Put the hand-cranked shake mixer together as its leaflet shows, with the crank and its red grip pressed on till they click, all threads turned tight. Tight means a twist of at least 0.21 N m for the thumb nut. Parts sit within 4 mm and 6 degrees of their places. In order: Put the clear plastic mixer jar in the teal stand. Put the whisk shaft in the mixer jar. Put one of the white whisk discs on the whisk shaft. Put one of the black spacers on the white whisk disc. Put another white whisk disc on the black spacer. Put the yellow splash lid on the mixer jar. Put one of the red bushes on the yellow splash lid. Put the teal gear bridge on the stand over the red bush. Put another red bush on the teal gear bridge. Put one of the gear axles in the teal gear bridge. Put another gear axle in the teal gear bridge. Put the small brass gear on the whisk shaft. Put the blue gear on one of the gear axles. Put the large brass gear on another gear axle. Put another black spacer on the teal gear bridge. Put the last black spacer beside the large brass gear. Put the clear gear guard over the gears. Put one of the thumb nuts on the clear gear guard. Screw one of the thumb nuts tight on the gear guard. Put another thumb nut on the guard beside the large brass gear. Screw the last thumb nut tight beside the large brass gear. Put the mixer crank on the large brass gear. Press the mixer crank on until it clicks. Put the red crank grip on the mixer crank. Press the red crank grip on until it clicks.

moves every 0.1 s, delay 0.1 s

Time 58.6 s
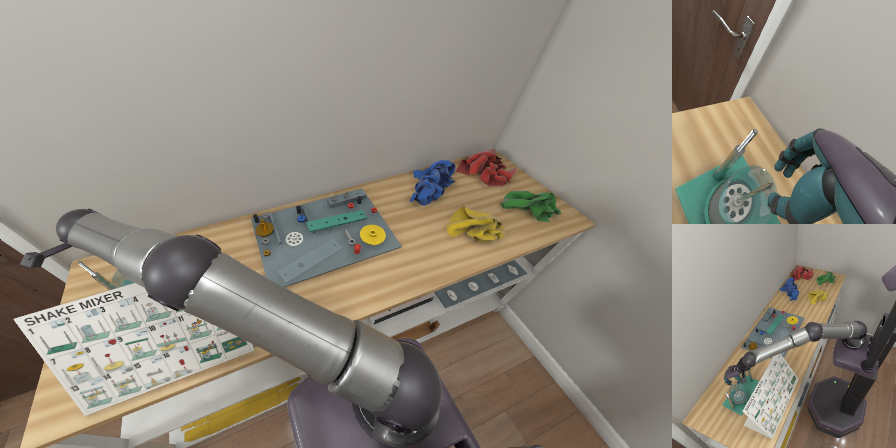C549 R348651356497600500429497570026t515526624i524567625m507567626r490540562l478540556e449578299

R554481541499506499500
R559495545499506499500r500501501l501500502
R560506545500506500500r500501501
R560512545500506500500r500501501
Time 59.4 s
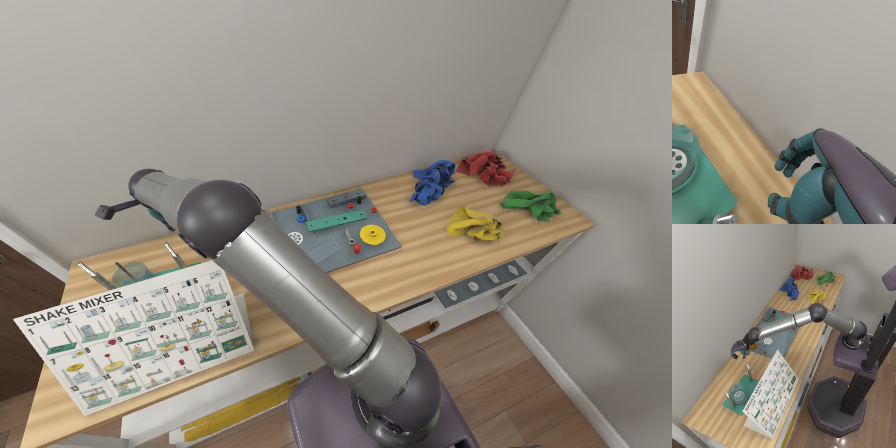C549 R381651383498600500439499579026t515526624i524567625m507568626r490540566l479539559e464564310

R558525544500506500500
R558526544500506500500
R558527544501506499500
R557528543501506499500
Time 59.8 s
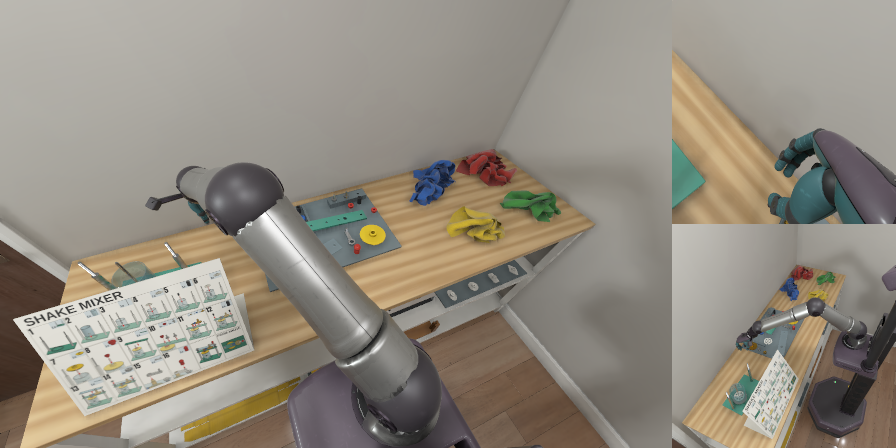C549 R399659397498600500444499583026t515526624i524567625m507568626r490540566l479539559e470565319

R556528543500507500500
R556529543500507500500
R557529543500507500500
R557530543500506500500
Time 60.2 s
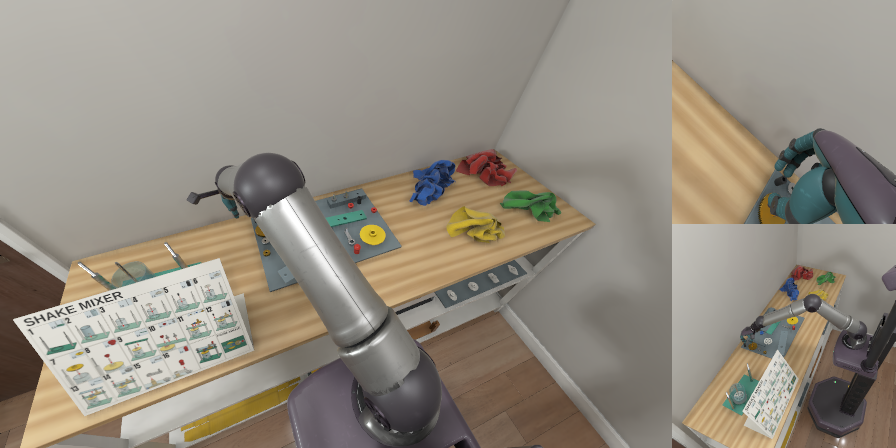C549 R416668411499600500450499587026t515526624i524567625m507568626r490540566l479539559e476569329

R557530543500506500500
R556530543500506500500
R556530543500507500500
R556529543500507500500
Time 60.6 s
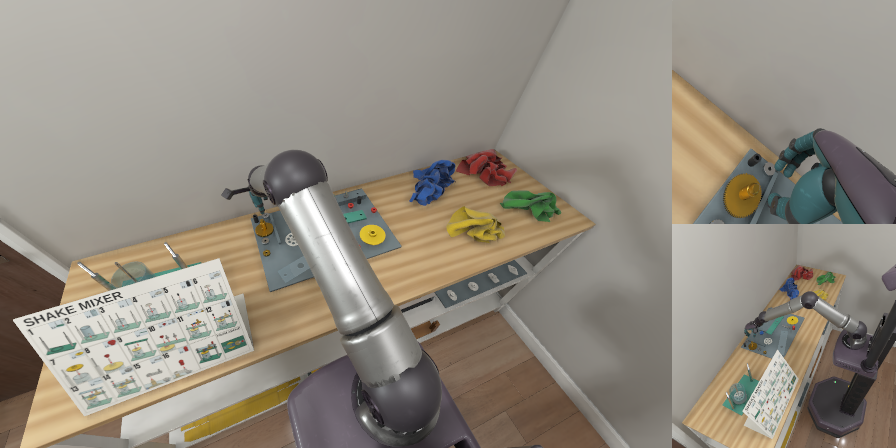C549 R433678425499600500456500590026t515526624i524567625m507568626r490540566l479539559e484576339

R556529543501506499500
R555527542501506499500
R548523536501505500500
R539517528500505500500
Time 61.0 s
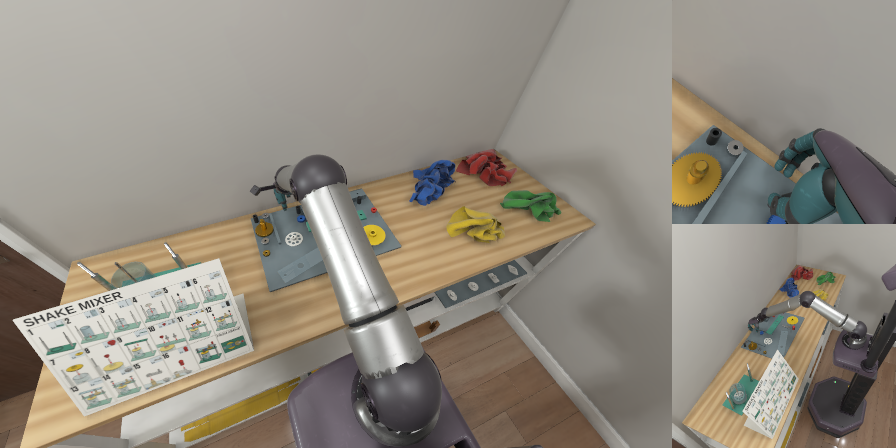C549 R450687439500600500462500593026t515526624i524567625m507568626r490540566l479539559e492586348

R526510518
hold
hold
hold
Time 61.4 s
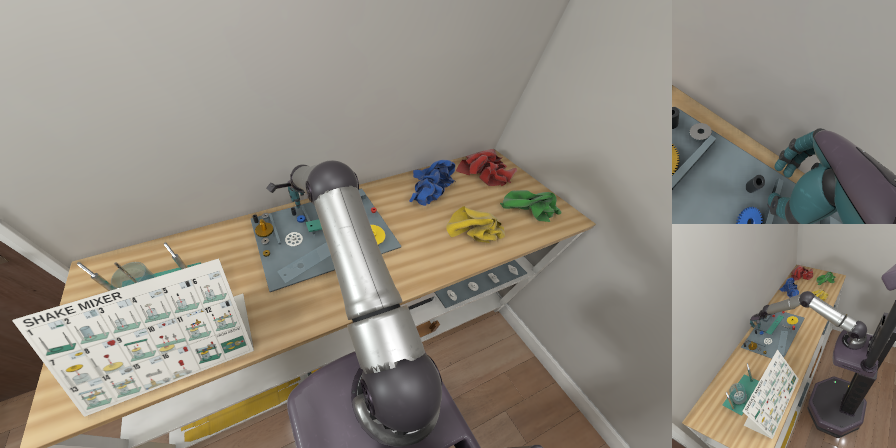C549 R458691445500600500466500594026t515526624i524567625m507568626r490540566l479539559e495589351

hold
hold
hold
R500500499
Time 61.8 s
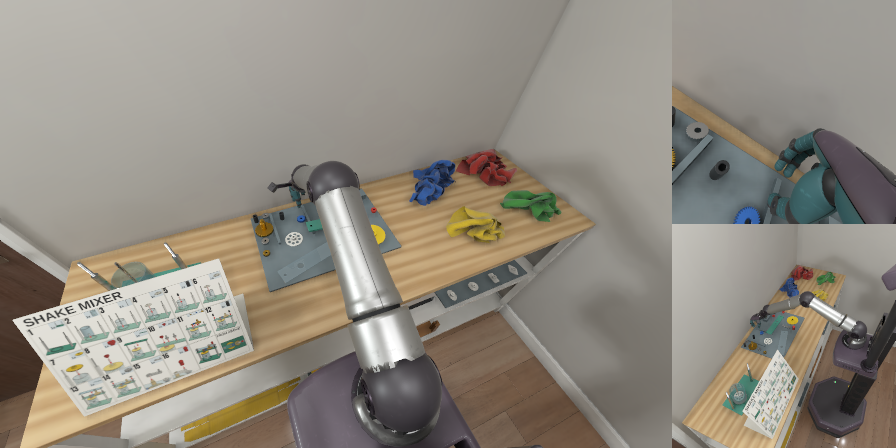C549 R458691445500600500466500594026t515526624i524567625m507568626r490540566l479539559e495589351

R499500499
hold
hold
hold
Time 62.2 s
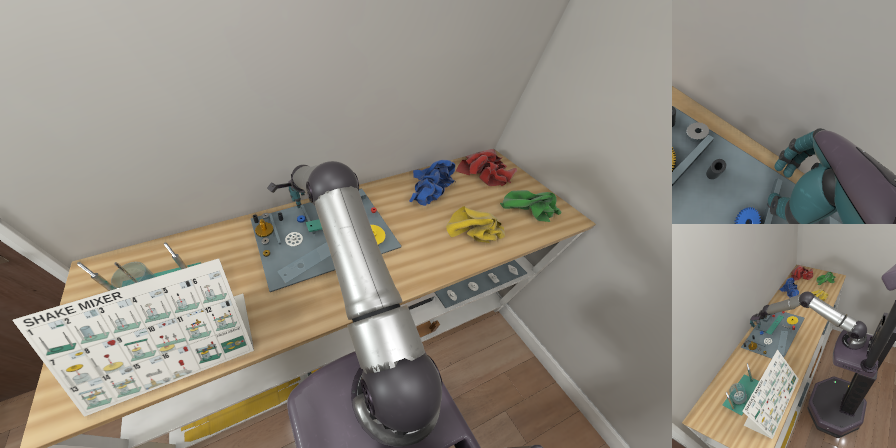C549 R457691445500600500466500594026t515526624i524567625m507568626r490540566l479539559e495590351

hold
R492499493500498500500
R481499487500496500500
R468499480500494500500
R461499476500493500500
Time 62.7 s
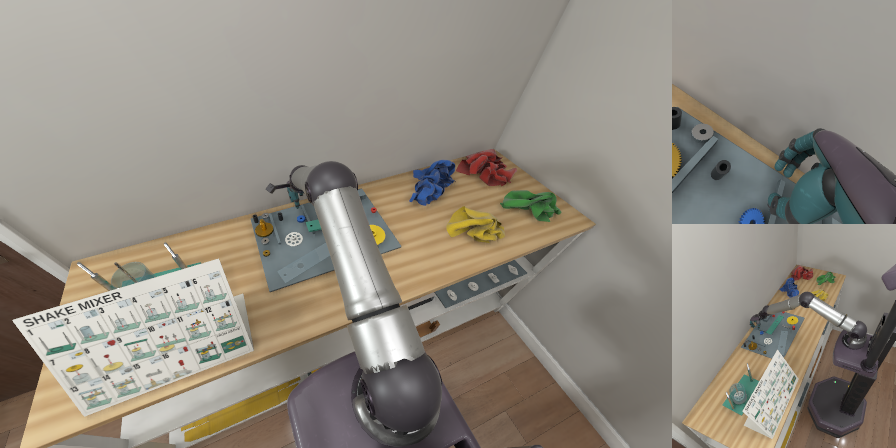C549 R454691443500600500463500593026t515526624i524567625m507568626r490540566l479539559e493589350

R462499476500493500500
R469498480500494500500
R480499487
R490499493
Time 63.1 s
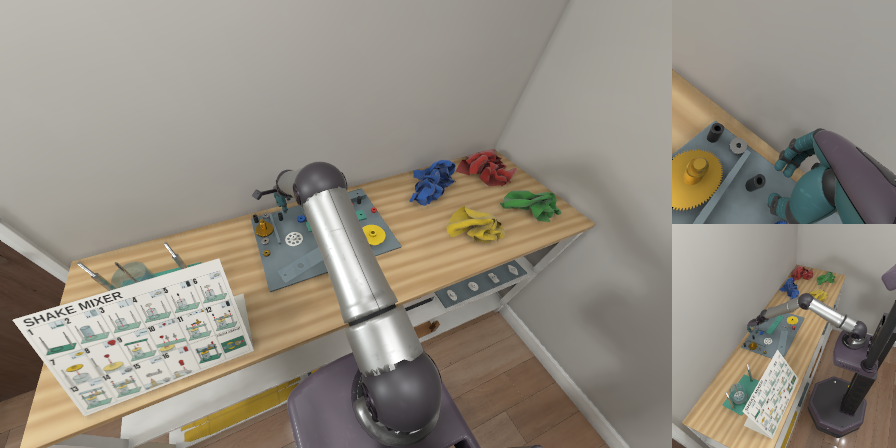C549 R443691436500600500457500590026t515526624i524567625m507568626r490540566l479539559e488587347

hold
hold
hold
R501507499
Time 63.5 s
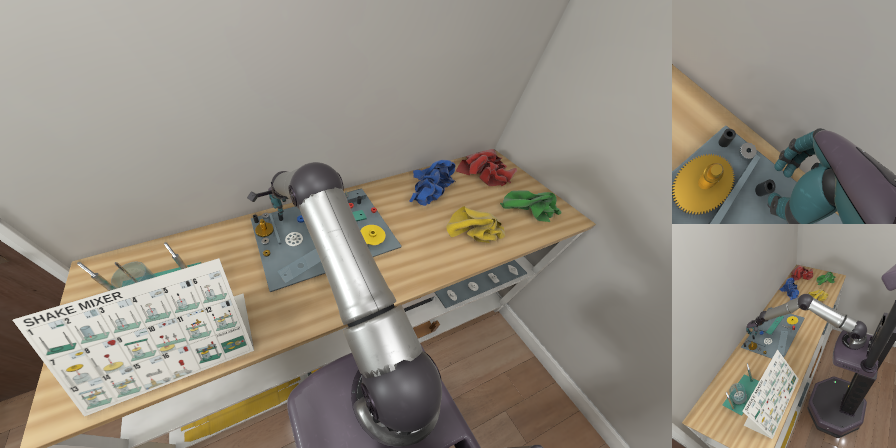C549 R441691435500600500456500590026t515526624i524567625m507568626r490540566l479539559e488587347

R501514499
R501520499
R501520500
R501516499
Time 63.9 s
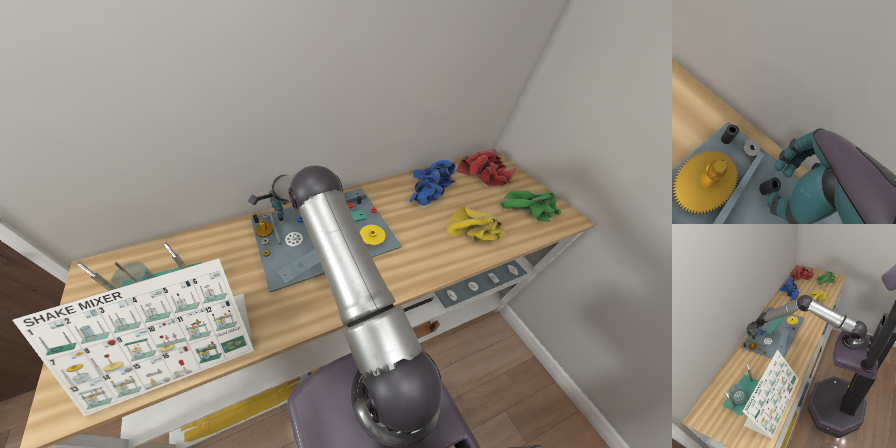C549 R441696435500600500456500590026t515526624i524567625m507568626r490540566l479539559e487591348

R501510499t500505500i500496500m500494500
R501505499
R501503499t500505500i500496500m500494500
Rt500504500i500496500m500494500
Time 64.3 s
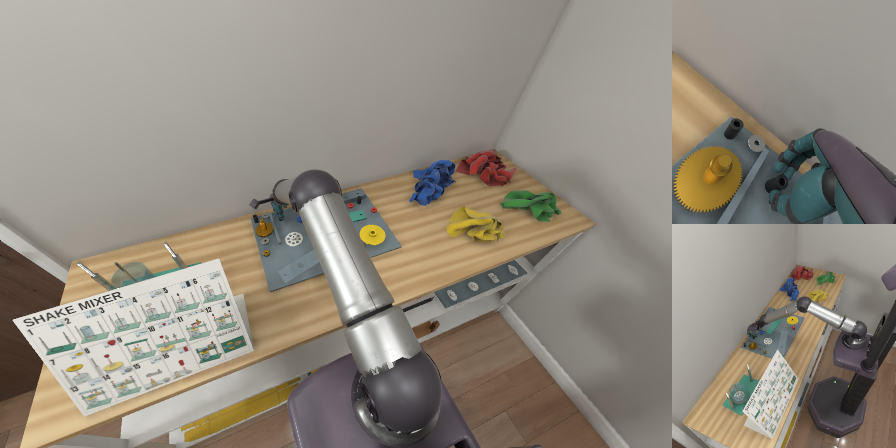C549 R441699435500600500456500590017t515531624i524564625m507562626r490540566l479539559e487593349

Rt500504500i500496500m500494500
Rt500502500i500496500m500499499
Rt500499500i500495500
Ri500495500
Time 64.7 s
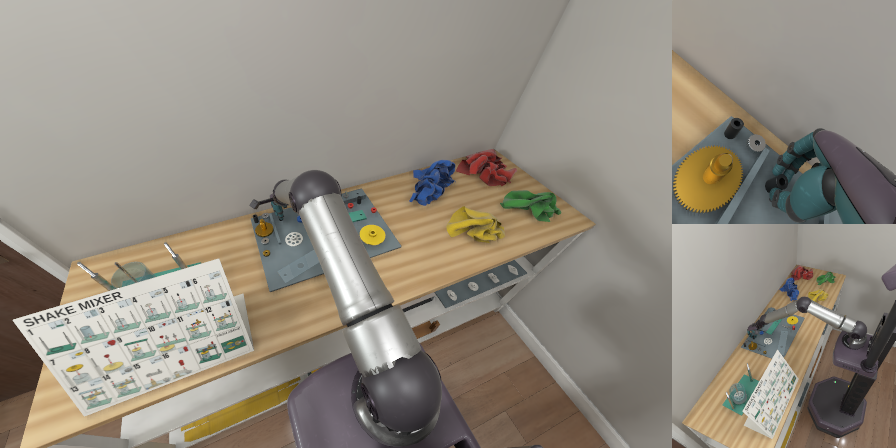C549 R441699435500600500456500590012t515532625i524559626m507560625r490540566l479539559e487593349

Rt500505499i500500499m499497500
Rt501511497i499500499m499496499r500501499l500500499
Rt501510498r500500497l501500497
Rt501508498i499497499m500496498
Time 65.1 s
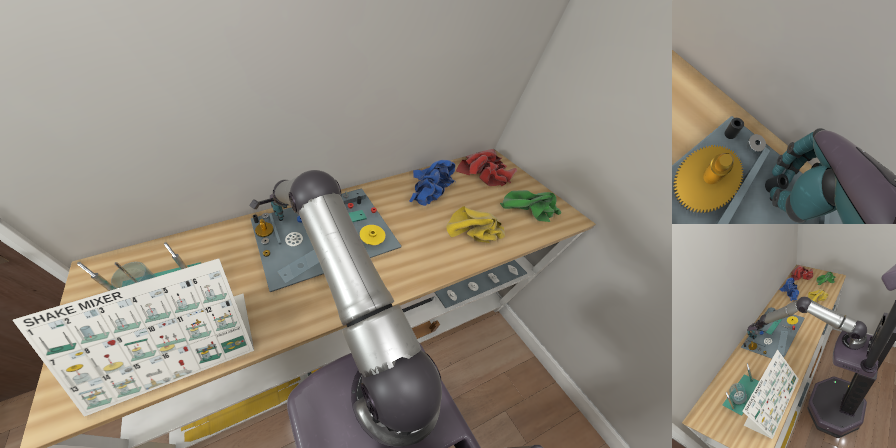C549 R441699435500600500456500590010t515534624i524560625m506559626r490540565l479539558e487593349

R501497500i499495499m500495498r500500497l501500498
R501492500r500500497l500500498
R501484500l500500498
R501477499t500508498r500500497l500500498
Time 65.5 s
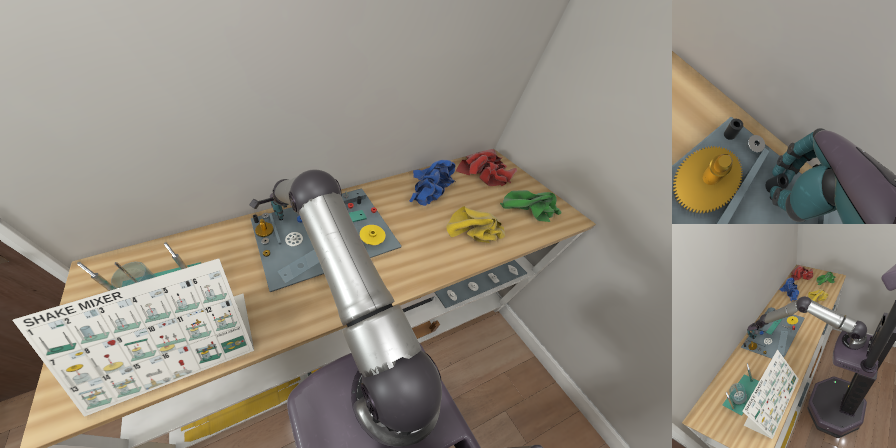C549 R441698435500600500456500590009t515534624i523559626m506558625r491540561l479540555e487592348

R501474499l500501498
R501478499r500501497l500501498
Rt500509497m500495498l500501498
Rr499501498l500501498
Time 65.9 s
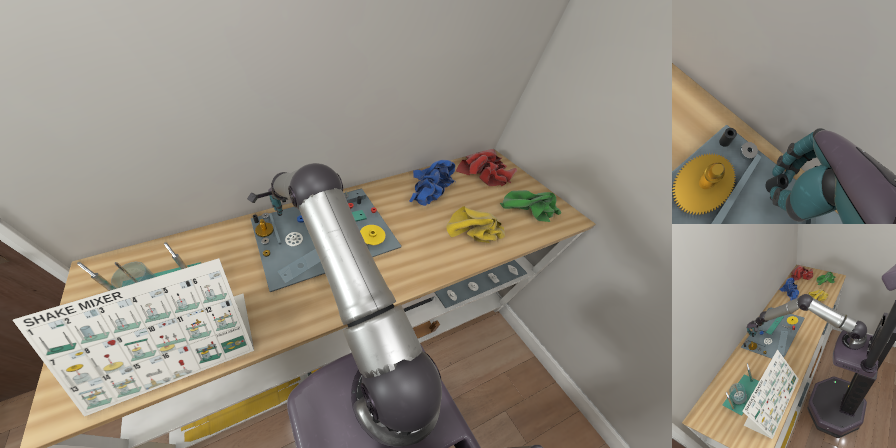C549 R441691435500600500456500590009t515534624i523559626m506558625r491541558l479541552e488587347

Rr499501499
Ri499495498l500501499
Rt501509497m500494497r500502499
R500497498t501510497
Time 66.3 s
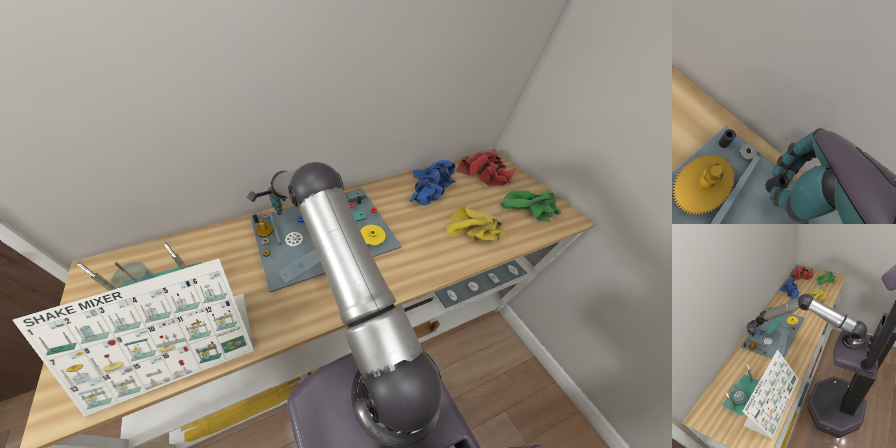C549 R441691435500600500456500590009t515534624i523558625m506558625r490542556l478542551e488587347

R495488494500499501500
R487478488500497501500
R474469478500495500500t501511497
R463466468500493500500
